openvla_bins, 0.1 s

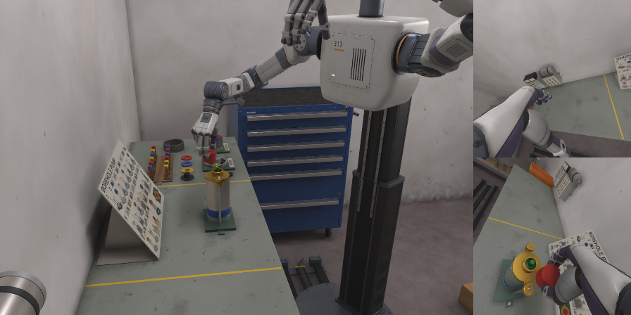R -97 -18 1416, 0 92 39, -38 36 -85, 38, tips 15 21 124, 24 74 125, 6 74 125, -10 43 56, -22 42 51. L 148 -254 838, 1 92 39, 79 -24 56, 96, tips 15 12 123, 21 -106 124, 4 -106 125, -13 -107 122, -28 -104 102. Base. Camera 1589, -1 -92 -39

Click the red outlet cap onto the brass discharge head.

133 132 123 127 117 123 62 128 128 128 128 128 128 128 128 128 128 128 128 128 128 128 128 128 128 128 128 128 255 128 128 128 128 128 128 128 128 128 128 128 128 128 128 128 128 128 128
